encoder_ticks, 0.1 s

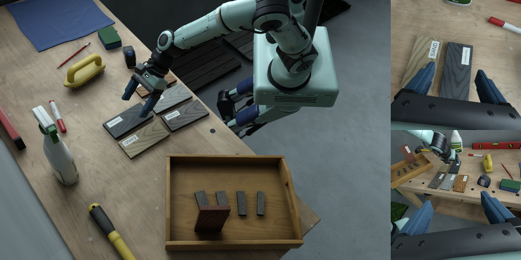R joints -26 -22 -12 137 48 34 82, 245 -39 261, 37 80 -48, 91 -41 3, 94. L joints 28 18 21 109 88 -42 102, 427 393 73, 42 48 -77, 73 -68 -2, 80. Torso joints 270. Camera 253 1070 911, -2 -59 -81, -99 -10 10
1756,1795,1911,3612,2596,2440,2981,94,2363,2253,2292,3290,3054,1572,3208,80,270

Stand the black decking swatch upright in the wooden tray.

1756,1795,1911,3612,2596,2440,2981,94,2359,2283,2284,3289,3011,1578,3264,80,270
